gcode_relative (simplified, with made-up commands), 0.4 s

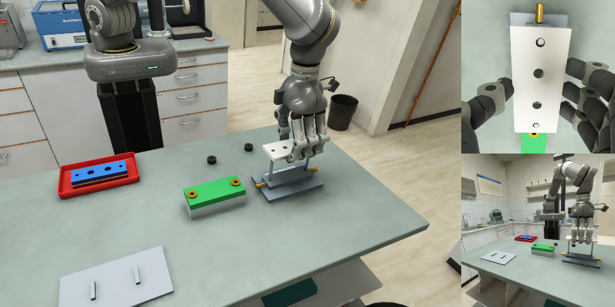R 628 356 135, 2 1 -100, 100 2 2, 54, tips 0 -40 176, 30 37 178, 0 38 178, -30 38 178. Base. Camera 1121 -7 545, -74 30 -60, 36 93 2

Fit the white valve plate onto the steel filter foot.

G91 G1 X0.3 Y-0.6 Z-7.7 A0.0 B0.0 C0.0 S39.1
